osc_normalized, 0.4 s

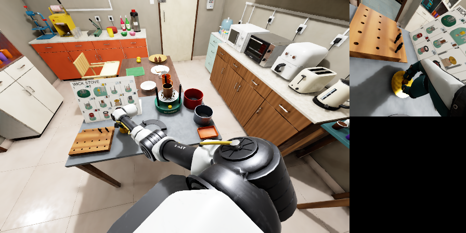R 659 -111 31, 0 0 -100, 91 41 0, 18, tips 15 30 124, 23 63 126, 6 63 125, -10 40 66, -21 39 60. Base. Head -41 49. Camera 55 -54 713, 49 -44 -76, -66 -75 0

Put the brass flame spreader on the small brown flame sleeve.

[0.001, -0.002, -0.003, 0.000, 0.000, 0.000, 0.89, 0.001, 0.011, 0.000, 0.000, -0.034, 0.001, 0.000, -0.043, 0.000, 0.000, 0.000, 0.000, 0.000, 0.000, 0.000, 0.000, 0.000, 0.000, 0.000, 0.000]
